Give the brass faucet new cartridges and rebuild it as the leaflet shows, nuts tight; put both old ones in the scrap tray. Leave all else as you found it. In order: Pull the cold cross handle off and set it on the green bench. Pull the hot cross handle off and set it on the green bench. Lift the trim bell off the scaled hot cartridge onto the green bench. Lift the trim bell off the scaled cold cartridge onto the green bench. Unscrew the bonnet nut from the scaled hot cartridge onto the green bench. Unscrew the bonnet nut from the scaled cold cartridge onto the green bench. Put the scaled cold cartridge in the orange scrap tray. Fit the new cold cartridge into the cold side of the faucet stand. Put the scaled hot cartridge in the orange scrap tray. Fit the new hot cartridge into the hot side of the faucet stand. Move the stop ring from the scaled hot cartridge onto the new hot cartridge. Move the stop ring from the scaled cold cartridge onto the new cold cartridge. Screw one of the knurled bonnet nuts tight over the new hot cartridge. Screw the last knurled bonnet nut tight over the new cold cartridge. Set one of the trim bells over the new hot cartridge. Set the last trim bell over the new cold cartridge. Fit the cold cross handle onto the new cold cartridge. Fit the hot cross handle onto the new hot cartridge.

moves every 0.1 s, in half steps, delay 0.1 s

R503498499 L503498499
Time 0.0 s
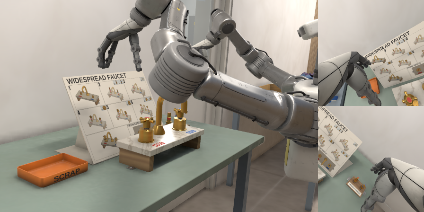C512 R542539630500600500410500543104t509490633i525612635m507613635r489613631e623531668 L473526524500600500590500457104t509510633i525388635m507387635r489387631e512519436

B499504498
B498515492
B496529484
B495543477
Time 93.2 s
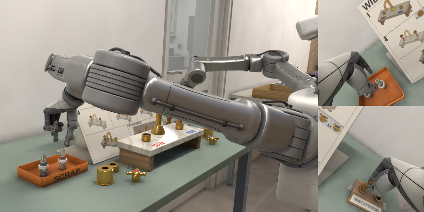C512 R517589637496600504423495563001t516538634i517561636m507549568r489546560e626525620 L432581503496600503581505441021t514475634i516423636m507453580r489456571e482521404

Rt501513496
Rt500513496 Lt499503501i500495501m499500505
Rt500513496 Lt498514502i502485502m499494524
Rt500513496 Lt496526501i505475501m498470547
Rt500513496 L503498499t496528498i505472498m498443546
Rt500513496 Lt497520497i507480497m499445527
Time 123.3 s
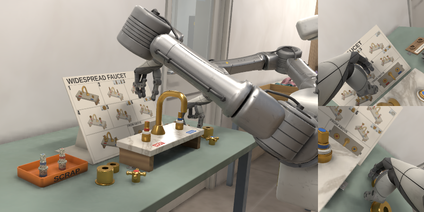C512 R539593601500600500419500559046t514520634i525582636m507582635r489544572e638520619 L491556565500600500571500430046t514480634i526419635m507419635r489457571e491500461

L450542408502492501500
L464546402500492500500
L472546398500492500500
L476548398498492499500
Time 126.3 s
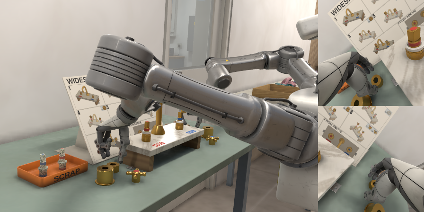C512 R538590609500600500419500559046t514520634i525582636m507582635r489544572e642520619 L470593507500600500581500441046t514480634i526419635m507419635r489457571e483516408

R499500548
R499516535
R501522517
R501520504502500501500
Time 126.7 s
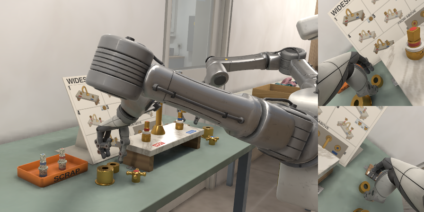C512 R538591618500600499419500559046t514520634i525582636m507582635r489544572e643522620 L470593507500600500581500441046t514480634i526419635m507419635r489457571e483516408

R501512498 L503498499
hold
hold
hold
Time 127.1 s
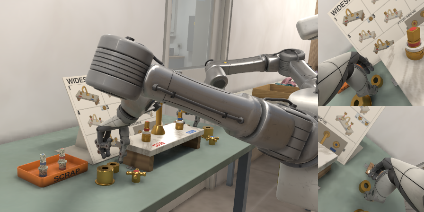C512 R538593618500600500419500559046t514520634i525582636m507582635r489544572e642523620 L470593507500600500581500441046t514480634i526419635m507419635r489457571e483516408

R501504498 L500506500
R499514496t500501500i500498500m500498500 L498516499t501497500i500501500m500502500
R499528496t501504500i500494500m500495500 L498528499t501493500i500504500m500505500
R501536498 L501536498t501494500
R503532499t501504500i500494500m500495500e487508502 L503532499t501495500i500504500m500505500
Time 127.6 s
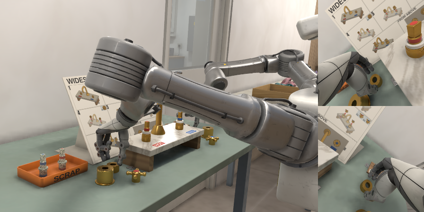C512 R538596618500600500419500559042t514521634i525580636m507579635r489544572e641524620 L469597507500600500581500441041t514477634i526420635m507421635r489457571e482517409

R503522499t501503500i500494499m500495500 L503524499t500501500i500504500m500505500
Rt500503500i500494499m500495500 Li500504500m499500500
Rt500502500i500498500m500499500 Lt500497499i499500500m500501499
Rt501509498i500497499m500497498r500500498 Lt501488498i500501500m500503499r500499498
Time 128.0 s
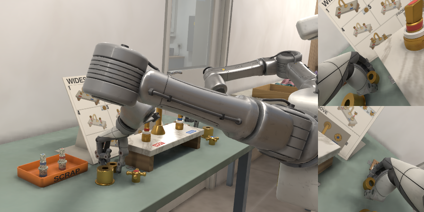C512 R538602618500600500419500559034t514524634i525574635m507574636r489544572e640525620 L470602507500600500581500441036t514476634i526425635m507425636r489457571e481519410

R501498498t501516496i499494498m500494497r500500497 Lt501486497i499504499m500506498r500500497
Rt501517496i499492498m500493497r500500497 L501496498t501489498i500506499r500500497
R501496498t501517496i499491498m499492498r500500497 Lt500490498i499507498m500507498r500500497
Rt501516496r500500497 Lt500490498r500500497
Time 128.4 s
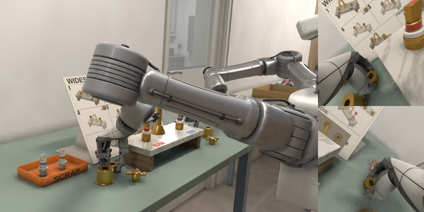C512 R538602618500600500419500559032t515526634i526573635m507574635r489544569e640525620 L470602507500600500581500441033t515473634i526424635m507425635r489457568e481519410

Rt501516496r500500497 L503496499t500489498i499506499r500500497
Rt501516496r500500497 Lt500489497r500499497
Rt501516496r500501497 Lt500488497r500499497
R500494500t501516496r500501497 L500496500t500488498r500499497
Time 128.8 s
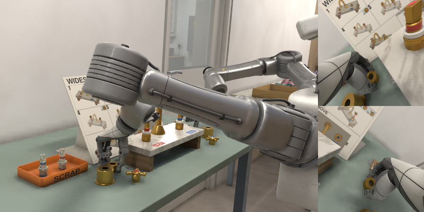C512 R538602618500600500419500559032t515526634i526573635m506574635r489544565e640525620 L470601507500600500581500441033t515474634i525425635m507425635r489456564e481519410

R501486498t501516496r500501497 L500488500t500489498
R501476496500498500500t501516496 L503478499500498500500t500489498r500499498
R501460490500494500500t501516496r500501498 L504462499500492500500t500488498
R498446480500486500500t501516496 L508446502500486500500t500488498r500498499
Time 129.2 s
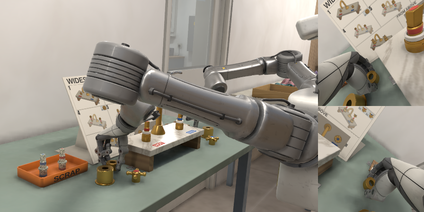C512 R537598618500600500419500558032t515526634i526573635m506574635r489545561e641524620 L470599507500600500581500442033t515474634i525425635m507426635r489455561e482517410

R492438460500478500500t501516496r499501499 L514434509500478500500t500487497
R486434441500472500500t501516496 L520428515500470500500t500486496i499506498m499507498e507460538
R481436429500466500500t501516496r500501500 L525428521498466499500t500484496i499507498m499508498e506456552
R482440427500464500500t501516496 L530432524498464499500t500484496i499508498e507458563
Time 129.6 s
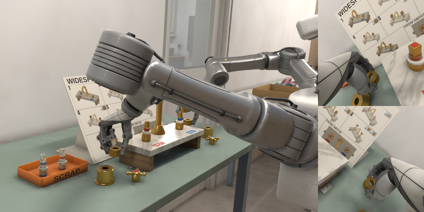C512 R535586609500600501410500544031t515526634i526573635m506574635r489546560e641520619 L472586509500600501590500457032t515473634i525425635m506425635r489453560e483510415

R482444427498462499500t501516496 L535440528497464501500t500484496m500508497e506462571
R482444427498462499500t500516496m501492497 L536444531499464502500t500484496e508462572
R481444429498462499500t500516496 L538446533500464500500t500484496
R481444429499464502500t500516496 L540448534500464500500t500484496
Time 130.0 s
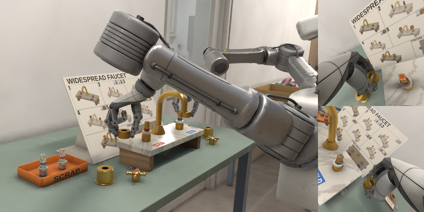C512 R531575594500600501402500519032t515526634i526573635m507574635r489547560e637517618 L479574515500600501598500481032t515473634i525425635m506426635r489453560e485502429

R482444425499464502500t500516496 L543450535498464499500t500484496
R482446425498464499500t500516496e460488493 L545452536498466499500t500484496
R483450429498468499500t500516496 L543456535500470500500t500484496
R483460436500474500500t501516496 L538464531500476500500t500484496
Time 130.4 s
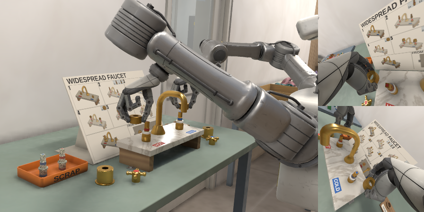C512 R527565581500600501400500496032t515526634i526573635m507574635r489547560e632515617 L486565522500600500600500503032t515473634i525425635m506426635r489453560e488497440

R487482448500482500500t501516496 L534482526500480500500t500484496
R490502459500488500500t501516496 L527502521500484500500t499484496
R495516477498492499500t501516496 L515516511500490500500t499484496
R499520491t501516496 L505518504t499484496
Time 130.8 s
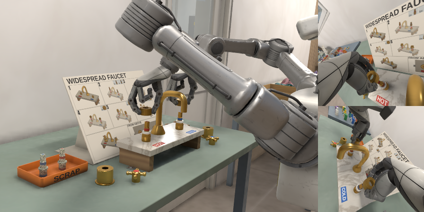C512 R524561570500600501402500482032t515526634i526573635m507574635r489547560e625514616 L493561528500600501598500518032t515473634i525425635m506426635r489453560e492494451

R501512496499498502500t501516496 L503512499t499484496
Rt501516496 L503504497500500500500t499484496
Rt501516496 Lt499484496
Rt501516496 Lt499484496
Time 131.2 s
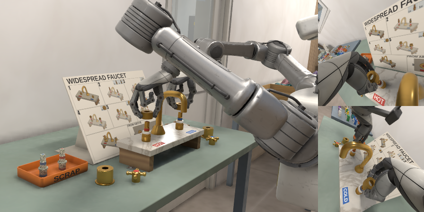C512 R524564569500600500402500479032t515526634i526573635m507574635r489547560e624516616 L494564528500600500598500520032t515473634i525425635m506426635r489453560e492495454

Rt501516496 Lt499484496
Rt501516496 Lt499484496
Rt501516496 L499498497t499484496
Rt501516496 L499498496t499484496
Rt501516496 Lt498484496
Rt501516496 Lt498484496
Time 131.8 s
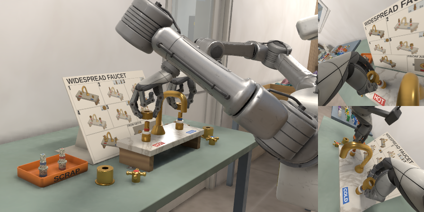C512 R524564569500600500402500480032t515526634i526573635m507574635r489547560e624516616 L494564528500600500598500520032t515473634i525425635m506426635r489453560e492495453

Rt501516496 Lt498484496
Rt501516496 Lt498484496
R501502498t501516496 L503500499t498484496
R501508498t501516496 L505504497t498484496
R501512498t501516496 L505510497t498484496
R501514498t501516496 L503514497t498484496
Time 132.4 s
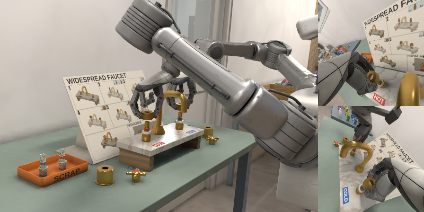C512 R524565569500600500402500480032t515526634i526573635m507574635r489547560e624516617 L494565528500600500598500520032t515473634i525425635m506426635r489453560e491496454

R501518498t501516496 L503518497t498484496
R501520496t501516496 L501520496t498484496
R503528497t501516496 L501528498t498484496
R503536499t501516496e495512503 L501538498t497484496e495516515
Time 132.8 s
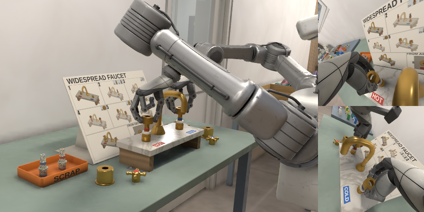C512 R524569569500600500402500480032t515526634i526573635m507574635r489547560e624518617 L494568528500600500598500520032t515473634i525425635m506426635r489453560e491497454

R501540498t502516496e493512502 L503540499t497484496
R501532498t502516496 L503532499t497484496
R501522496t502516496 L501522498t497484496
R501514496t502516496 L501514496t497484496
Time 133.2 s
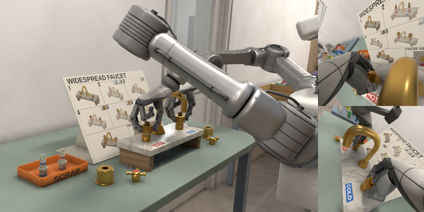C512 R524576569500600500402500480032t515526634i526573635m507574635r489547560e623520618 L495576528500600500598500520032t515473634i525425635m506426635r489453560e490500457

R501508498t502516496 L501508496t497484496
Rt502517496 Lt497484496
Lt497484496
Lt497484496
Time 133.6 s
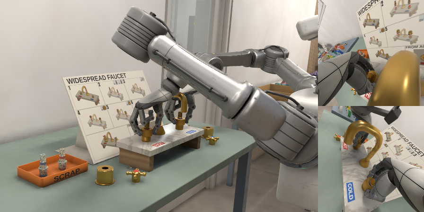C512 R524578569500600500402500480032t514525634i526573635m507574635r489547560e623521618 L494578528500600500598500520032t515473634i526425635m506426635r489453560e489501457

Lt497484496
R501502498501522498500 L501500498500522500500t497484496
R503502499501560498500 L501500496500560500500t496484496
R501502496501592498500 L502500494500592500500t496484496
R501502498500610500500 L500500494500608500500t496484496e475518395
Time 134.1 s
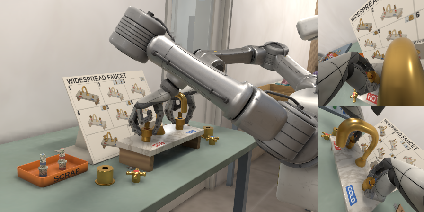C512 R524578569501600499401501515031t515526633i526573635m508574635r489547560e620514615 L494578528500600500599500484032t515473634i525424635m506425635r489453560e487502448

R501502498502616501500 L499502496500614500500t496485496
R501502498503618499500 L499500496503618499500t496485496
R501502498503618499500e389466435 L500502494503618497500t496485496
R501502498503610499500 L499502496503608499500t496485496
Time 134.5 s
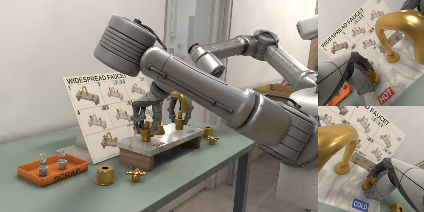C512 R524578569499600498435501576031t515526634i526573635m508574634r489547560e607506608 L494578528500600499564499423032t515472634i525424635m506425635r489453560e483507431

R501502498503600497500t502514497i498493499m499494498 L499500497503600499500t496488497i500507499m500508498
R503502499503568497500t501506499i499497499m500497499 L498500499503566499500t498495499i500503499m500504499
R503502499503526499500t500499500i501500500m501500500 L499500502503524497500t500501500i499500500m500501500
R504502499503472499500i501500500m501500500 L504502501501472498500i499500500m500499500
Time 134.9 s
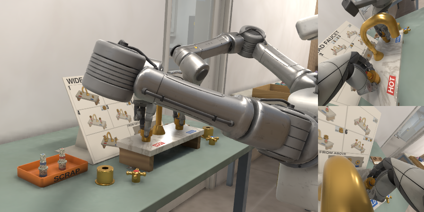C512 R524578569499600500488500599033t514525634i526574635m508575635r489547560e590503597 L494578528500600500512500401034t515473634i526423635m506424635r489453560e480518419

R503502499501428498500t500499500i500501500m500501500 L504502501498428499500t500501500i500499500
R503498499500402500500t500499500 L504498501500402500500i500499500m500499500
R504496499497390501500t500498500i500502500m500501500e597520559 L503496503501390503500t500502500i500498500m500498500
R504498501497384501500 L501496503499384502500
